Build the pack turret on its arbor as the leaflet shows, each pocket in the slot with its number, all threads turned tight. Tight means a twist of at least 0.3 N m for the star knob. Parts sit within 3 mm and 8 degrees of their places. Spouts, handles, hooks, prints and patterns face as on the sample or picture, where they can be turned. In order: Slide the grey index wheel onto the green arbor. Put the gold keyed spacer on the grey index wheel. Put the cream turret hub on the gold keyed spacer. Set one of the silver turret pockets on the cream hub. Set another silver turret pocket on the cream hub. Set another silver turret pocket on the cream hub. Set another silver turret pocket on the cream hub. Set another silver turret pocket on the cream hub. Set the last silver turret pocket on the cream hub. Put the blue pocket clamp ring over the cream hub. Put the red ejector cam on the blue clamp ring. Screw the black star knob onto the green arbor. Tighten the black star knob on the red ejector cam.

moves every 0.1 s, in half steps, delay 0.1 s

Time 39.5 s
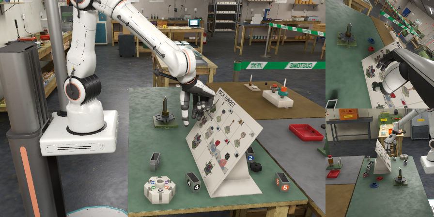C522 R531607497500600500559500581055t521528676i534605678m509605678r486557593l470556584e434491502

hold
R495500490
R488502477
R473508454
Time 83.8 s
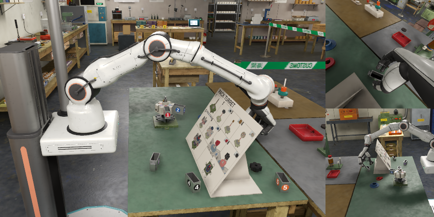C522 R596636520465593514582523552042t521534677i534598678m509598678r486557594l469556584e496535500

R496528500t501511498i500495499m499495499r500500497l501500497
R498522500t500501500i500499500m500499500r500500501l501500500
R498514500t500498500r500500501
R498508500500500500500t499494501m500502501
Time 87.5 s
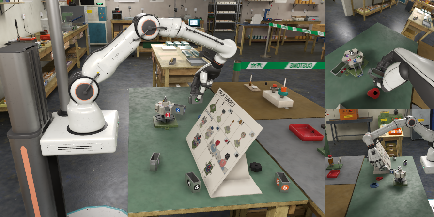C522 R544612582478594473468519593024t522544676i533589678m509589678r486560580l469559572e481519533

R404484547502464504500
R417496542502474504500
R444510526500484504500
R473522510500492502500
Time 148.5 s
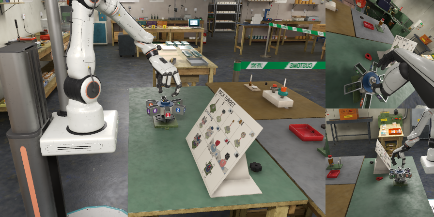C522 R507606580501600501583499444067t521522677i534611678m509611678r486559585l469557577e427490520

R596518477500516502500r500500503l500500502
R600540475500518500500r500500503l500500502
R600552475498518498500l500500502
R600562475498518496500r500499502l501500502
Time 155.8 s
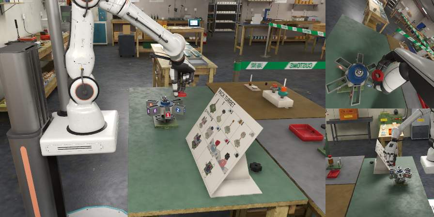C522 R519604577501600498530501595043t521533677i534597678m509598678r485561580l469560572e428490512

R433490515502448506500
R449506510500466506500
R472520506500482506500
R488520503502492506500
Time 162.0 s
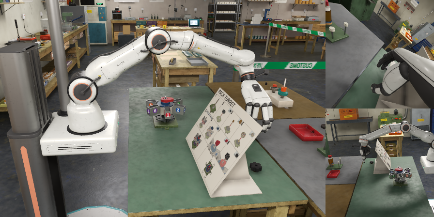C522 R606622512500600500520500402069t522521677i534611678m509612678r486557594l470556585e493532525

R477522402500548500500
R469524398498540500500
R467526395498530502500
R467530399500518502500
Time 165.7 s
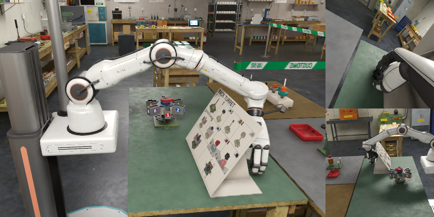C522 R595646473499600500481500402042t521535677i534598678m509598678r486557594l470556585e500542508

Rt500499500i499500500m500495500
Rt500501500i500499500m500499500
Rt501517496i499493498m500495497r500500498l500500498
Rt502531491i499486496m499489495r500500496l501500496
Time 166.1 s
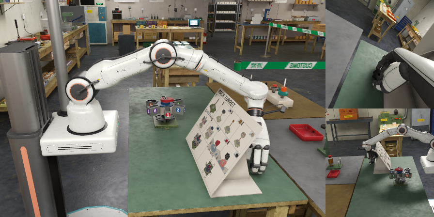C522 R595646473499600500481500402040t521534677i533597678m509594678r486557594l470556585e500542508

Rt504540486i498481494m499483493r500500496
R498496500t504537487r500500496l501501496
R498486500i497481495r500500496l501501496
R498472502m499482493r500500496
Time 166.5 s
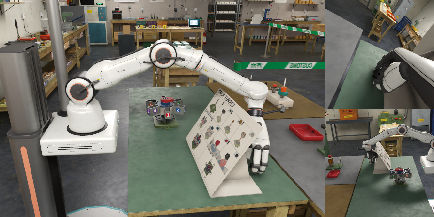C522 R595646474499600500481500402034t521539676i534595678m509594677r486557589l470556580e500542508

R501450512t503536488r500501496l500501497
R506436526i497480494r500501496l500501497
R512432557500498500500
R518436583r500501496l500501497
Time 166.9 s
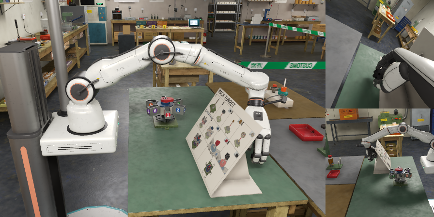C522 R596635478500600500481500402034t522539676i534595678m508594677r486558584l470558576e499539509

R519434600500494500500
R515436599500490500500
R511432601500488500500r499502498l500501498
R507432603500488500500
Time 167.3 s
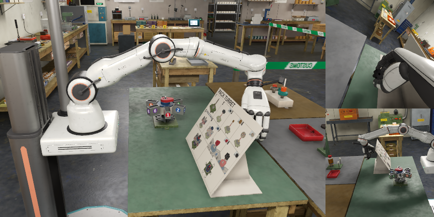C522 R600621499500600499487499401034t522539676i534595678m508594677r486559581l469559573e498539518

R497434600500486500500
R485432599502486500500
R469430596502486500500
R459432595502486500500
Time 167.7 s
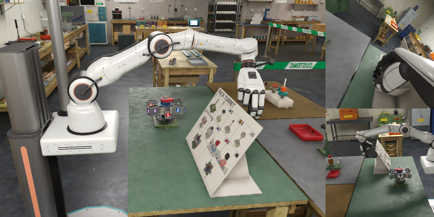C522 R599607521500600499497499400034t522539676i534595678m508594677r486560580l469560572e496537528

R450436591500486500500
R442438586500486500500
R434438584502488500500
R428440581502490502500
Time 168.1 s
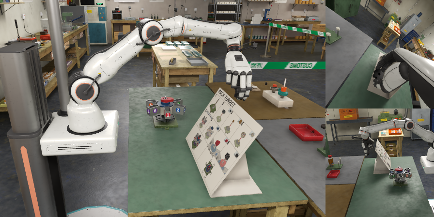C522 R588593542501600499508499400034t522539676i534595678m508594677r486560580l469560572e485525535

R423450575500494502500
R415460572500496502500
R407470568
R399480561502500502500
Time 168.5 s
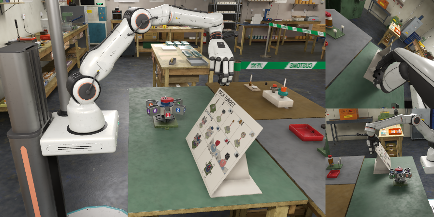C522 R573583557501600499512499401034t522539676i534595678m508594677r486560580l469560572e473514539

R390494552
R389506542
R385520534
R386530526
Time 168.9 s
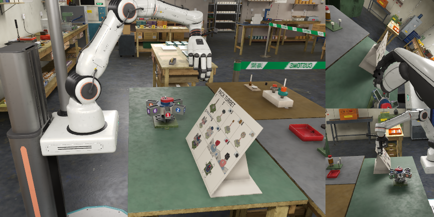C522 R547582571502600499512499401034t522539676i534595678m508594677r486560580l469560572e458505539

R384536522
R386538522
R386538522t502536488m500483493r500501499
R390540520
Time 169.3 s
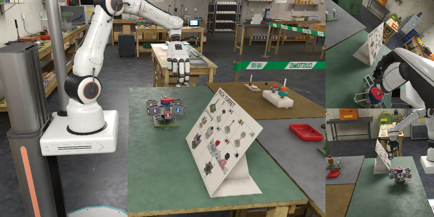C522 R525589576502600500513499401034t522539676i534595678m508594677r486560580l469560572e446498536

R413544518
R439548516
R469546510
R490536501
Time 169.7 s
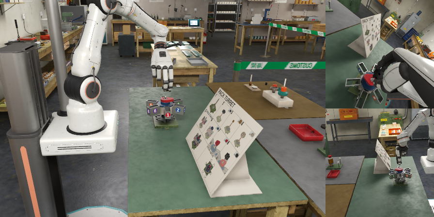C522 R505600581502600499512499401034t521539676i534595678m509594677r486561579l469560572e439496536

R498524498
R500512498
hold
hold
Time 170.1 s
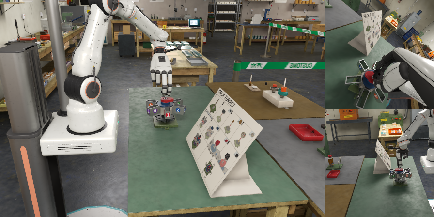C522 R504605581501600499512499401034t521539676i534595678m509594677r486561579l469560572e440497538

hold
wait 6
R500500496
R500500494
hold
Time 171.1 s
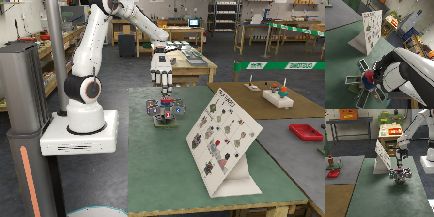C522 R505605581500600500512500401034t521539676i534595678m509594677r486561579l469560572e440497538

hold
R498498498
hold
R498502500
R498506500498500498500
R498506500
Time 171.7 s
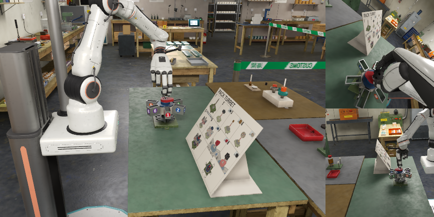C522 R505606581500600500512500401034t521539676i534595678m509594677r486561579l469560572e440497538

R498506500
R498508498
R498508498
R500506498
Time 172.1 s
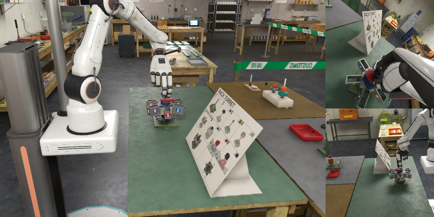C522 R505608581501600499512499401034t521539676i534595678m509594677r486561579l469560572e441498539

R500506498
R498506496
R498510496
R498498498
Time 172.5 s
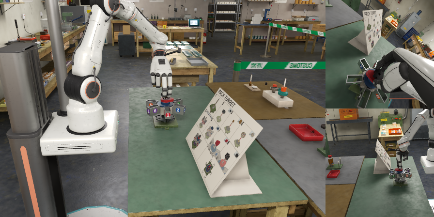C522 R505609582502600499512499401034t521539676i534595678m509594677r486561579l469560572e441498539

hold
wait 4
R498500494t502522494i498488497m500490497
R499500492t500504499i500498499m500498499
R499502488t500499500i500501500m500501500
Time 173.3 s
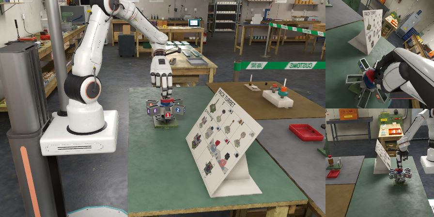C522 R505609581501600499512499401035t521538676i534595678m509594677r486561579l469560572e441498539

R499502484i500502500m500502500
R501504482t500501499i500503500m500503500
R505506480500500502500t500502499i500504500m500504500
R524506474500494502500t500499499i500507500m500508500r500498503l501498503
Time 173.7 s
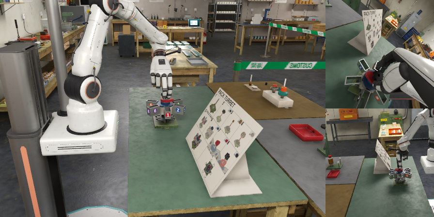C522 R505609580501600499512499401044t521531677i534597678m509595677r486561579l469560572e440497538

R544504467500488500500t501500500i500507501m500508501r500498505l500498504
R543504455498486500500r500496507l501497508
R526504442498486500500t503512500i500502500r500498509l500499506
R496504442498484500500t499514499m500501500l501499503
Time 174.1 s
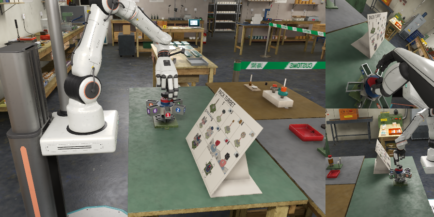C522 R512609575500600501519501402064t523518677i534604678m509604678r486558584l469557576e441496535

R471504452496484498500t495512499r500501505l501500502
R454502473496484498500t492509499r500500503l501500502
R446502498498484498500t489503500r500500503
R454500525498482500500t491496500l500500502
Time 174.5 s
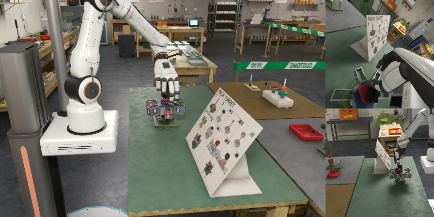C522 R509609565500600501529501404046t526537676i534605678m509605678r486557592l470556581e435493527

R471500544498482500500t494492501l500500502
R498500552498484500500t497490501
R522500552500486500500t501489501l501499502
R544498537500486500500t506490501
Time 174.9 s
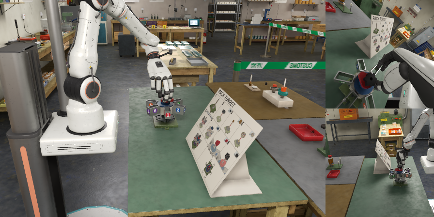C522 R502610573501600499541499409048t513535675i534605678m509605678r486557594l469556583e433493528

R559498518502484500500t511495501
R561498490502486500500t513503501
R551498465500486498500t510508500
R526500450500486498500t505512500
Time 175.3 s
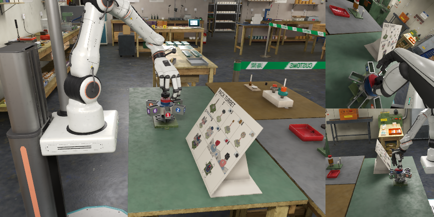C522 R511610578500600500550500413066t517517677i534605678m509605678r486557594l470555585e437494532

R500500444500486498500t501514499
R473500450500484498500t494515499
R452502467500482498500t491507500
R446502496498484498500t489500501
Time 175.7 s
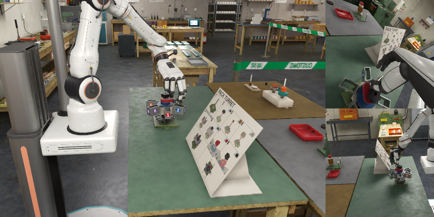C522 R516610569500600500558500419053t533530676i534605678m509605678r486557594l470555585e433492524

R452502523498484500500t488493501
R471500544498484500500t490488501
R492500558500484500500t495485502
R520500558500484500500t502485502
